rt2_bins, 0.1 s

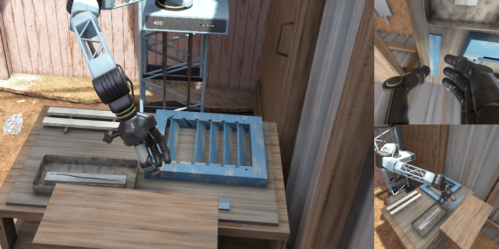R 949 4 871, 16 47 -87, -99 4 -17, 28, tips 0 -27 176, 30 25 178, 0 25 178, -30 25 178. Camera 2098 98 1866, -81 -1 -59, -4 100 4

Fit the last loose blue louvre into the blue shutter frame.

0 130 139 123 110 135 126 207 128 128 128 128 128 128 128 128 128 128 128 128
